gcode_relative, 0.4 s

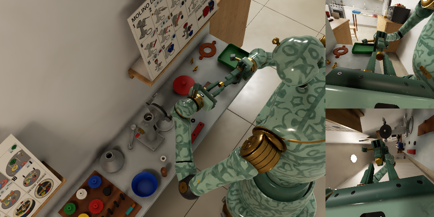R 377 -47 939, 19 96 20, 11 18 -98, 34. L 386 2 952, -19 -96 -21, -98 21 -7, 21. Base. Camera -4 745 2315, 33 -34 -88, -79 -61 -7

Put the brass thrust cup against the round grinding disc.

T1 G91 G1 X4.0 Y20.2 Z6.6
T2 G91 G1 X0.0 Y0.0 Z0.0 A0.0 B0.0 C0.0 S0.0
